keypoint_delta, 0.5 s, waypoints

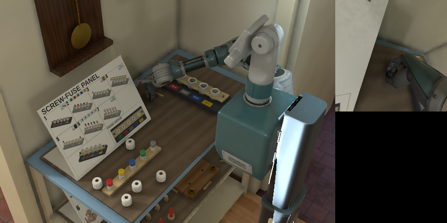R -73 1277 1502, -1 100 -1, -37 1 93, 18, tips 15 30 124, 24 62 126, 6 65 125, -10 40 66, -21 39 60. Base. Camera 1309, 0 67 74, 100 0 0

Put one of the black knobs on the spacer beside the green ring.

R500500500493500517507500483t500506499i500493500m500495500r500500500l500500500 B500500500
